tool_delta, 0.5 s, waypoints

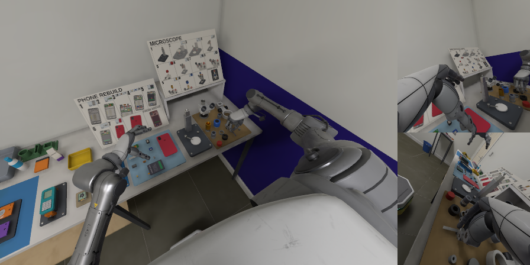R 210 708 619, -9 99 4, -98 -8 -18, 7, tips 16 36 134, 26 58 135, 7 61 135, -11 43 71. L -217 519 372, 48 73 48, 9 50 -86, 104, tips 9 10 133, 25 -112 135, 7 -113 135, -11 -113 131. Base. Head -29 50. Camera 741, 0 77 64, 100 0 0

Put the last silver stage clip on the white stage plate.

R500502488500500500493t501510497i499497499m500495498r500500494 B500500500 E501500
